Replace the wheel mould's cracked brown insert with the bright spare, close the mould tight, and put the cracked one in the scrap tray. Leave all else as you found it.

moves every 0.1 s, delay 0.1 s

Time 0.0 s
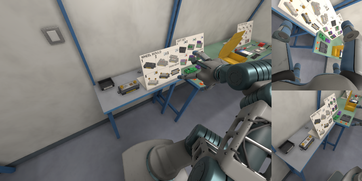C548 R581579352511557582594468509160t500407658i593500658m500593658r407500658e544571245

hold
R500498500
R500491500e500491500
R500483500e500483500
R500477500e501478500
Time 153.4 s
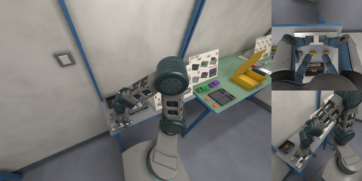C548 R475672332488599512406485532062t500459657i540500657m500540657r460500657e530554311

R498509502496500496500m500516500
R498515503493500494500i509500500
R498519503493500494500
R498520503494500494500
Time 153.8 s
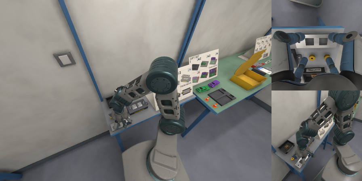C548 R475677332496600504406495533092t500444657i555500657m500555657r445500657e522557315

R499519501496500496500
R499518500497500498500
R500516500
R500513501
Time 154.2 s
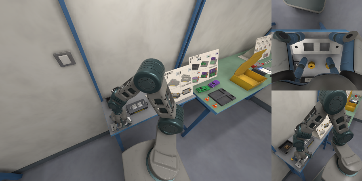C548 R474685333500600500406500533092t500444657i556500657m500556657r444500657e513561319

R500509500
R500505500
hold
R501501500
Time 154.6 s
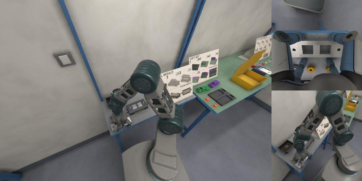C548 R474688333500600500406500533092t500444657i556500657m500556657r444500657e512562320

hold
R500500500
hold
Rt500510500i490500500m500490500r510500500
Rt500512500i488500500m500488500r512500500
Rt500512500i488500500m500488500r512500500
Rt500505499i492500498m500492498r508500498
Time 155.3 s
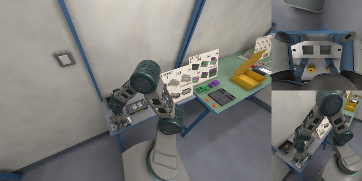C548 R474688333500600500406500533081t500450658i551500658m500550658r450500658e512562320

Rt500513496i479500494m500479494r521500494
Rt500522494i466500489m500466489r534500489
R500498501t500522494i466500489m500467489r534500489
R500495500r533500489
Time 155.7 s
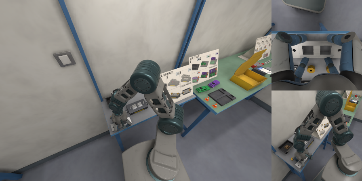C548 R474688333500600500406500533078t500451657i549500657m500548657r452500657e512562320

R500488500
R500479499
R500470500
R500466501
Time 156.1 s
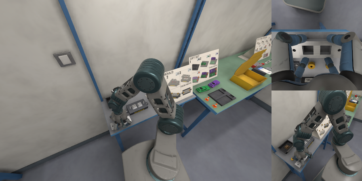C548 R474681333500600500406500533078t500451657i549500657m500548657r452500657e517559318

R503469504
R508477510
R515485518
R523492527
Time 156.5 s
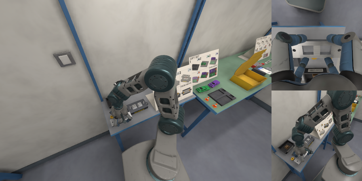C548 R478671337500600500406500533078t500451657i549500657m500548657r452500657e526555317

R529496535
R532498538
R532498539
R532498539
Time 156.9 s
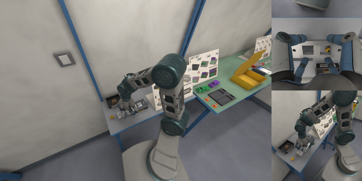C548 R490671353500600499405500533078t500451657i549500657m500548657r452500657e532556321

R531498539
R529498536
R524499530
R517500520
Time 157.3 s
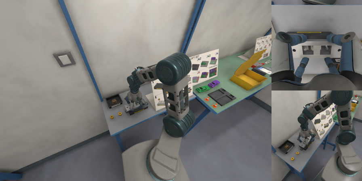C548 R502671368500600499405500533078t500451657i549500657m500548657r452500657e537558327

R510501511
R504500504
hold
hold
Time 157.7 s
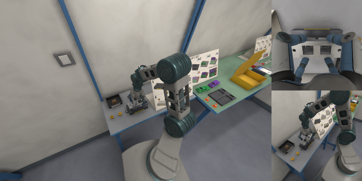C548 R505672371500600500406500533078t500451657i549500657m500548657r452500657e537558328

hold
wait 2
R499499500
R499502499
R499503499
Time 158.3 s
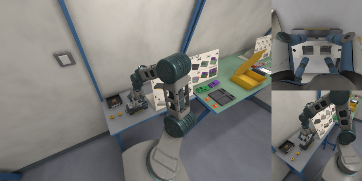C548 R505672371500600500406500533078t500451657i549500657m500548657r452500657e537558329

R500503499
R500503500
R500503500
R500503500
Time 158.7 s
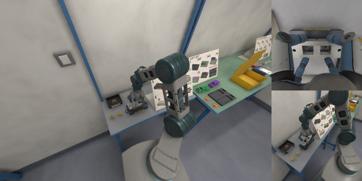C548 R505675371500600500406500533078t500451657i549500657m500548657r452500657e536559330

R500503499
R500503499
R500503500
R500503500
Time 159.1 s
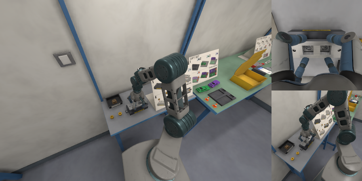C548 R505677371500600500406500533078t500451657i549500657m500548657r452500657e535560331

R500503500
R500503499
R500502499
R500502500
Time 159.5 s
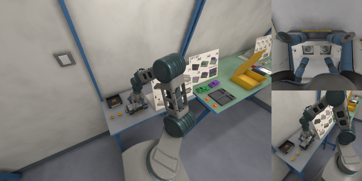C548 R505679371500600500406500533078t500451657i549500657m500548657r452500657e534561332

R500503500
hold
hold
R500498500
hold
